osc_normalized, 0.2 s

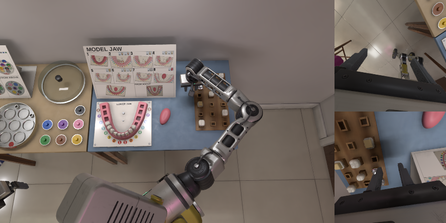R 391 -485 92, 0 0 -100, 53 85 0, 39. L 413 375 259, 0 0 -100, 0 -100 0, 110. Base. Camera 60 -99 1207, 26 -19 -95, -61 -79 -1

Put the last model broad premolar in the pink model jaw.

[-0.098, -0.349, -0.006, 0.006, -0.002, -0.058, 0.29, 0.000, 0.000, 0.000, 0.000, 0.000, 0.000, -1.00, 0.000, 0.000, 0.000]
